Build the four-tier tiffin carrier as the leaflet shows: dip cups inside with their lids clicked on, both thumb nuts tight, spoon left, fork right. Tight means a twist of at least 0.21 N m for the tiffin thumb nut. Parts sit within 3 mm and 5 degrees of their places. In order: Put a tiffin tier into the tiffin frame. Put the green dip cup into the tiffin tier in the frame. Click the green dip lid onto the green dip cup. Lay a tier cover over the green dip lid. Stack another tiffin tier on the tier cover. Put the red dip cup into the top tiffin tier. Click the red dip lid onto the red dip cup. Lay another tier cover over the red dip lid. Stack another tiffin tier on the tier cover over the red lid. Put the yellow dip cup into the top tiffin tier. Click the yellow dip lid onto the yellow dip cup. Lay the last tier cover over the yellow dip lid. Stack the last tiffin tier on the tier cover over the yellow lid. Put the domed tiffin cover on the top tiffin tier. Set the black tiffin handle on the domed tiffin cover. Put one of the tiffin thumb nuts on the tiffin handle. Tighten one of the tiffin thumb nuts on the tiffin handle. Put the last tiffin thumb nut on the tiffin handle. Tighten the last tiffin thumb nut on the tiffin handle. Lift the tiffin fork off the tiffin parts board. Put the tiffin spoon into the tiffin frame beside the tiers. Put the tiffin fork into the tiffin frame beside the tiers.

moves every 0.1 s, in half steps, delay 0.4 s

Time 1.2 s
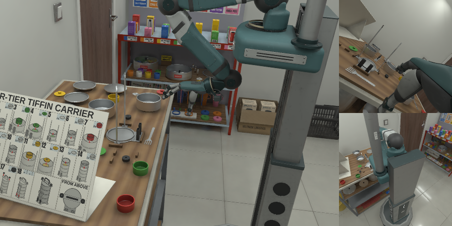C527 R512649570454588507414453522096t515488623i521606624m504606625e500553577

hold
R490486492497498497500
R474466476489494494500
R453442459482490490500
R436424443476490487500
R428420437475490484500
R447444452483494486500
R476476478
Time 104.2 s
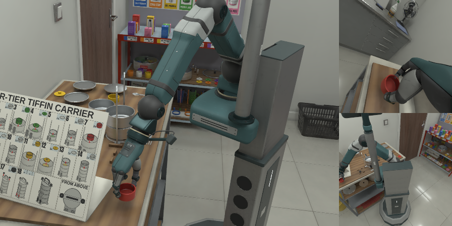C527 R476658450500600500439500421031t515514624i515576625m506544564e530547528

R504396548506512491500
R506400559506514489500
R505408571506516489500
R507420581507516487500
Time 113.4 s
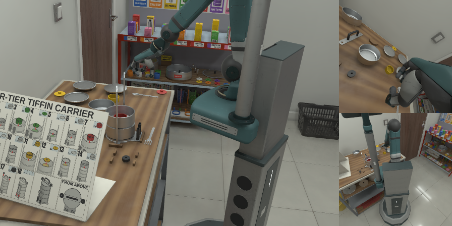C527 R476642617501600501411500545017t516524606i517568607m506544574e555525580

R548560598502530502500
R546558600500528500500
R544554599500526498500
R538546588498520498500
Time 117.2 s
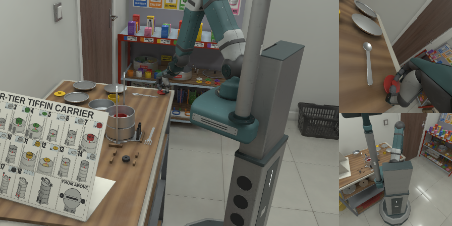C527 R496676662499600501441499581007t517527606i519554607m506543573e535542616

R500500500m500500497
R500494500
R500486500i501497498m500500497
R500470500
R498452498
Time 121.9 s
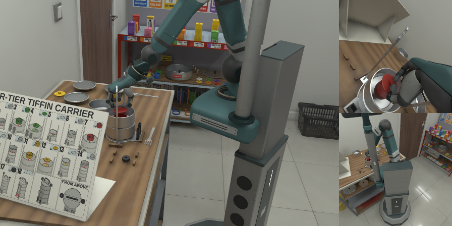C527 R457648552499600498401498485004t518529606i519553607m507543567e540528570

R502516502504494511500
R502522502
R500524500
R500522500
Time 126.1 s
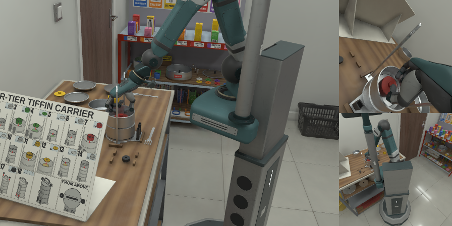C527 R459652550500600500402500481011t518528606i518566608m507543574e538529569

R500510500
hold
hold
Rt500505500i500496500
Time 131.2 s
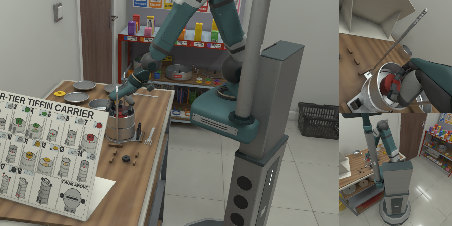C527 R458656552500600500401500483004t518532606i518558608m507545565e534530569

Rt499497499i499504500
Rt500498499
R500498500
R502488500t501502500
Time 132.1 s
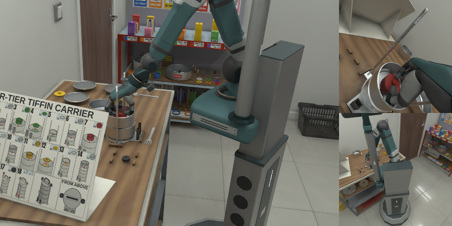C527 R458655552500600500401500483013t517526606i518564607m507545565e535530569

R500474500
hold
Rm500500501
hold
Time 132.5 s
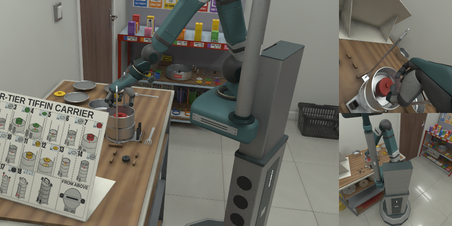C527 R458646552500600500401500483012t518528606i518566607m507544571e544527570

Ri500500501
Rt500495506i499508504m500501505
Rt500478515i498528509m499510522
Rt499455512i500545506m498545540
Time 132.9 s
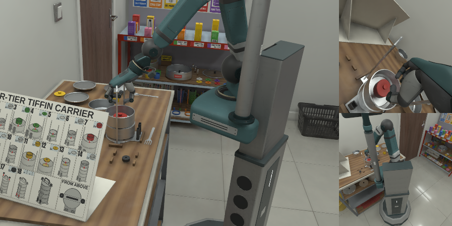C527 R458643552500600500401500483012t518528606i518566607m506544574e545526570

Rt497444496i503546498m498577530
Rt496458489i502536491m499576511
Rt498477486i504521491
Rt500493493m500519493
Rt501497496
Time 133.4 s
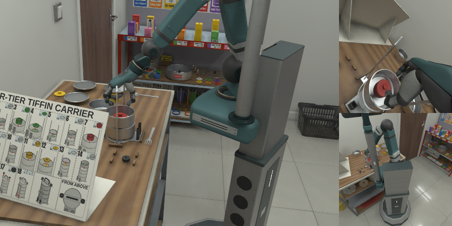C527 R458643552500600500401500483050t518508620i516592617m505554598e545526570

R498496502498502498500t501502502i501495504m500494505
R489480502495510493500t500512509i500488510m500488510
R477462503490520488500t500511509m500488510
R465456511483536484500t500510507i500489508m500488508
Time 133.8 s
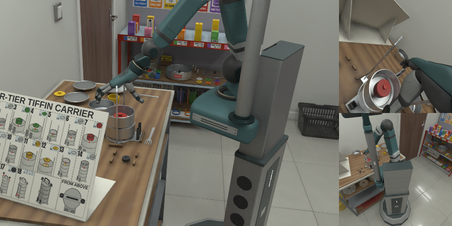C527 R458644552500600500401500483096t515465608i520629607m504629609e545526570

R459464520478548481500t500506504i500488508m500487508
R457476528474556480500i500488507m500487506
R458484534473562482500t500504502i500488506m500488504
R460490543473566484500t500504502i500487503m500488501
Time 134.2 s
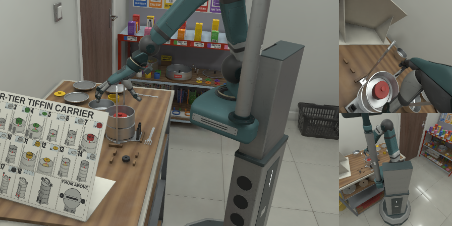C527 R456640552505600496401504490096t515473614i521620615m504620617e546526571

R463496549472570486500t500507504i500490502m500487500
R466502554473572490500t500508504i500489500m500488500
R469508559473574492500t500511504i500488500m500487500
R473512560475572495500t500512503i500488500m500488501
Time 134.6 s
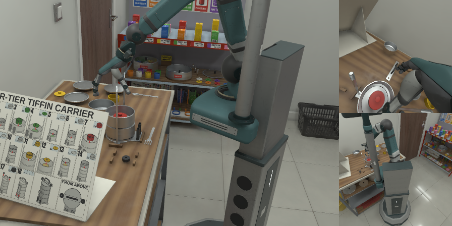C527 R448634555513596475405519526096t515480618i521607624m504605625e541527572

R474514562475572495500i500487500m500488500
R476520564474574496500t500514500i500488500m500488500
R477522569476574497500t500512500i500488500m500488500
R479526569476574497500t500511500i500488500m500488500
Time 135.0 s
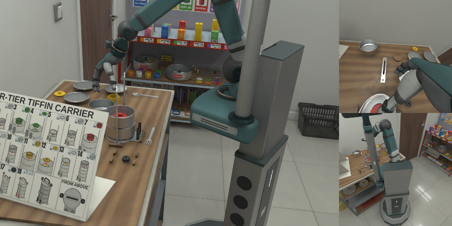C527 R440634565502588452431536563087t515488623i521592625m504590625e536529574

R479528569476574499500t500511500i500488500m500488500
R481532570478574499500t500511500i500489500m500495500
R483534570478572499500t500511500i500495500m500495500
R484534564480566498500t500512500i500497500
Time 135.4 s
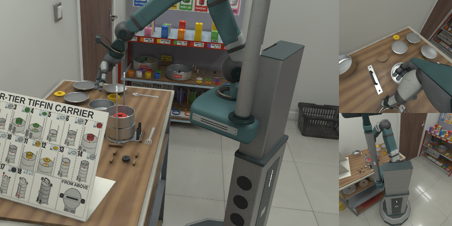C527 R434637576476578443472551581057t515504625i521576625m504575625e530532577

R485532558482560498500t500512500
R486532554484556497500t500512500
R486534554484554497500t500503499i500497499m500498499
R484538556484556497500t500504500i500499500m500499500
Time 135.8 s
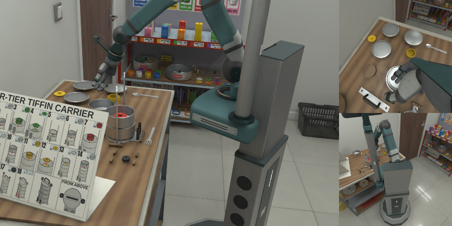C527 R429643590448570450515564575033t515516625i521563625m504565625e524535581

R484540556484556497500t500503499i500498499
R486534548487550495500t500507498i500497499m500498499
R488528538489540496500t500501500i501500500m500500499
R489526532491534496500t500500501i500502501m500501500
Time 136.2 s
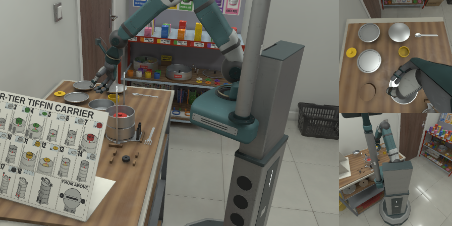C527 R424651603431566470547572551018t515528624i521561625m504562625e515542586

R489526530493532494500i500503501
R490526528493530494500
R490526528493530494500
R490524528493530494500
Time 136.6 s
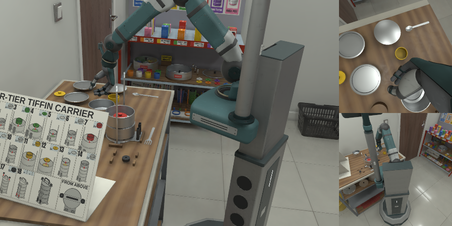C527 R421657612426566486561574528012t515533623i521559624m504561624e510546589

R491522525495526495500
R495514515497516495500
hold
hold
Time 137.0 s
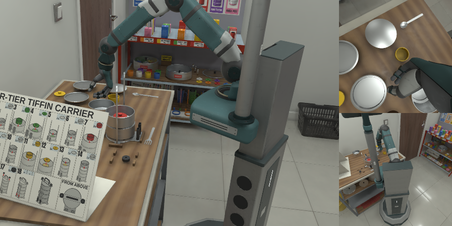C527 R419663619427569499568572510016t515531625i521562625m504562625e505552592

R500500500
hold
hold
hold
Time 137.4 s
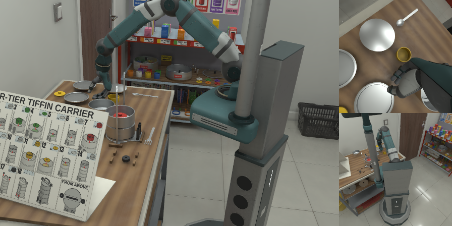C527 R418666622430571506571570499016t515531625i521562625m504562625e502556594

R488514499
R476526499500498502500
R473530500
R479520502
R490508500
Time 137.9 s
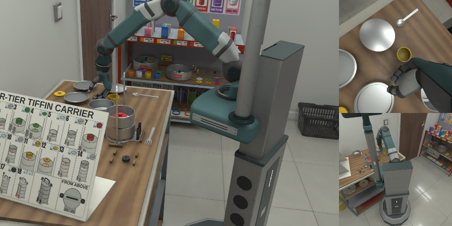C527 R418666622430571506571570499016t515531625i521562625m504562625e501557594

R496506499500500500500
Rm500503501
Rt500506500i500495500m500498501
Rm500498501
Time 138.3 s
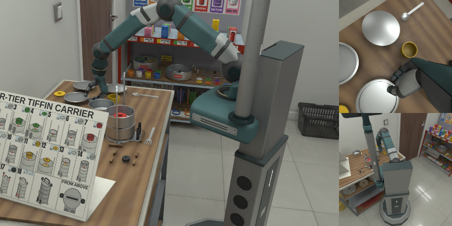C527 R413671622430571505571571500015t515531625i521562625m504561625e498562595

Rt500506500i500495500m500497501
Rt500506500i500495500m500497501
Rt500505500i500495500m500496501
Rt500501499i500494500m500495500
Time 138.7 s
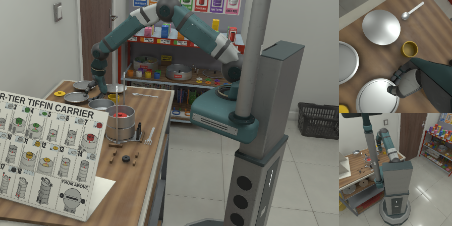C527 R413671622430571505571570500011t515534625i521560626m504558624e498562595

Rt500505498i500498499m500499499
Rt501512496i500495497m500499498
Rt501518494i499493496m500498498
Rt502518494i499491496m500496498
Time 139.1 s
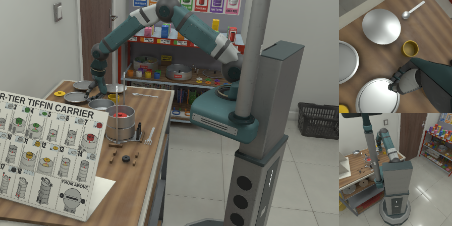C527 R413671622430571505571570500002t515538625i521556626m504555626e498562595

Ri499490496
R500498500t502515494m500495497
R500492500
R502484500
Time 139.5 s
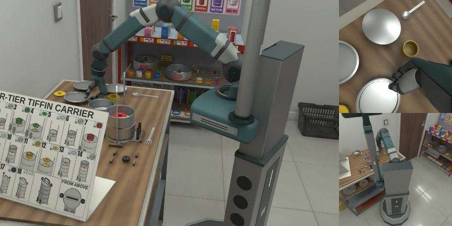C527 R413671622430571505571571500000t515540624i521555625m504555625e498562595

R505468497
R510452494500498500500
R524432483502494500500
R539418472502492500500
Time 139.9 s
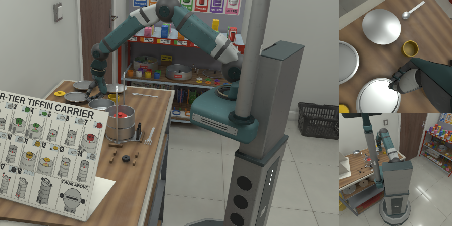C527 R413671622430571505571570500000t515541624i521555625m504554625e498562595

R549410461502490500500
R554412458500488498500
R559416455501488496500
R559418453499488496500
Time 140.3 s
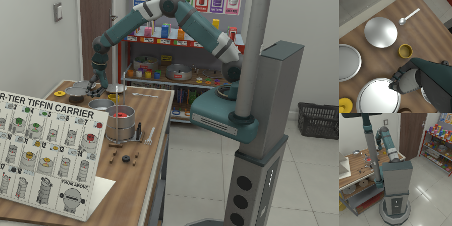C527 R415662621429571504571571501000t515541624i521555625m504554624e502555593

R562422450499488496500
R562424448499488494500
R565426446499486494500
R565428446500486492500
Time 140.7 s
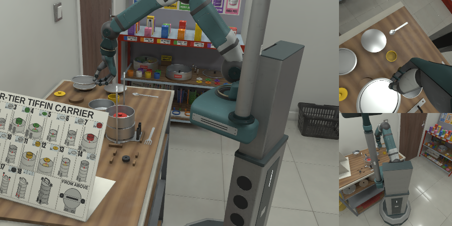C527 R426644612429571499571570507000t515541624i521555625m504554624e516541587

R567432443498486491500
R568434441498486489500
R568436441498484489500
R568440439498484489500
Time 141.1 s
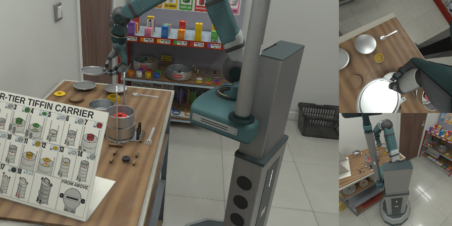C527 R439628602432573493572568513000t515541624i521555625m504554624e532531581

R569446435499484487500
R572450432499482487500
R572458430499480485500
R573470428499478485500
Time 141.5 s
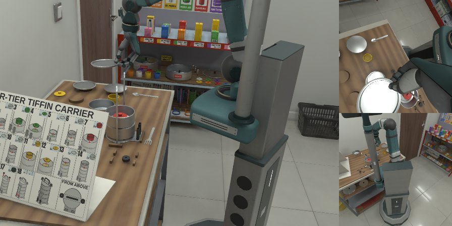C527 R455613588438577485574564521000t515541624i521555625m504554624e552525575

R569492425501478486500
R563518426501478488500
R546552436502482492500
R527580453500488498500
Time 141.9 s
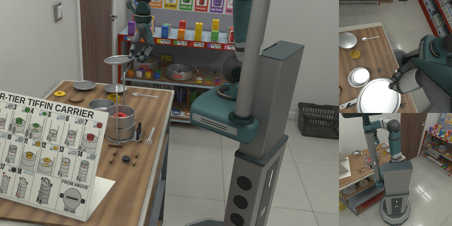C527 R468604576446581478576558529000t515541624i521555625m504554624e563524574

R506600473499496504500
R493608486498502508500
R483606494498504510500i499489496m501496499
R480598500497506512500
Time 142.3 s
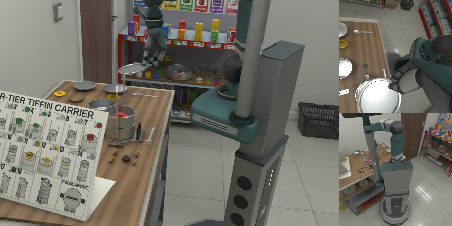C527 R482609559456585472575552540000t515541624i521555625m504554624e569524574

R481584504497506512500
R483566504498506510500
R489538504499504506500
hold
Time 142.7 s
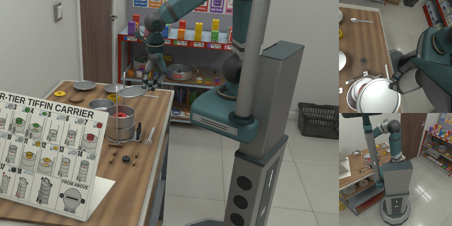C527 R481628556452583471573556540000t515541624i521555625m504554624e562524573

hold
R502500500
hold
hold
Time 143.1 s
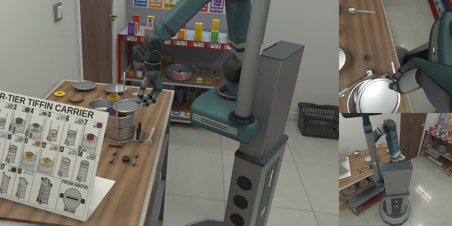C527 R477642556446579472571561536000t515541624i521555625m504555625e552525571

hold
R485504501500502498500
R469510502
R463512502501504496500
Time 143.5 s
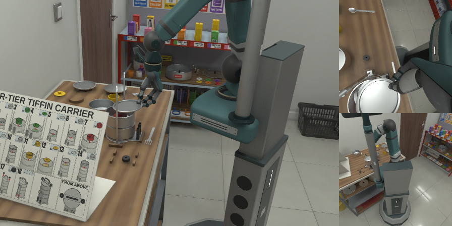C527 R477642556446579472570561536000t515541624i521555625m504555625e552525571

R471512502
R485512501500502498500
R496514501
R498510500
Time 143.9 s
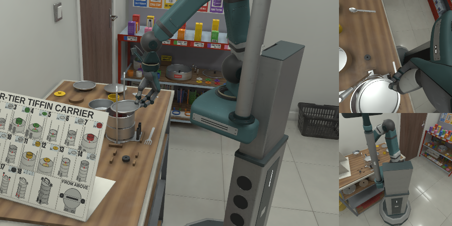C527 R473643557446580473572560536000t515541624i521555625m504555625e546526570

R500504500
hold
hold
Rt501511496i500492497m500497498
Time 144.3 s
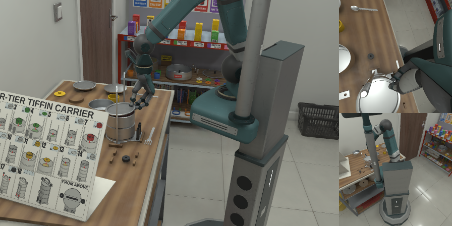C527 R470646557447581474573559535000t515541624i521555625m504555625e543527569

Rt500504499i500497499m500499500
Rt500499500i500501500m500501500
Rt500497500i499504500m500503500
Rt500496500i500506500m500505500
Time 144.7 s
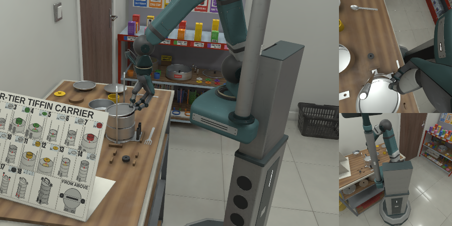C527 R470646557447581474573559535000t515541624i521554625m504554625e542527569

Rt500489499i500512500m500510500
Rt500491499i500513500
Rt500494500i500513501m500508501
Ri501512501m500506501
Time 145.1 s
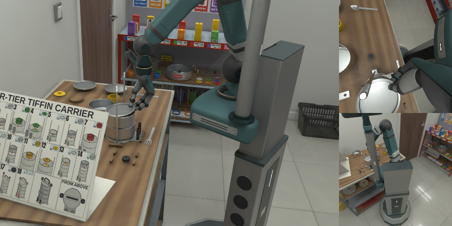C527 R470646557447581474573559535002t515538625i521555625m504555625e543527569

Ri501511502m500505501
Rm500505501
Ri501509503
Ri501509503m499503502
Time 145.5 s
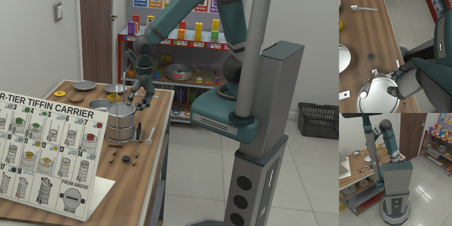C527 R470646557447581474573559535018t515529624i520562623m504563624e543527569

hold
hold
Ri501509503
Rm500502501
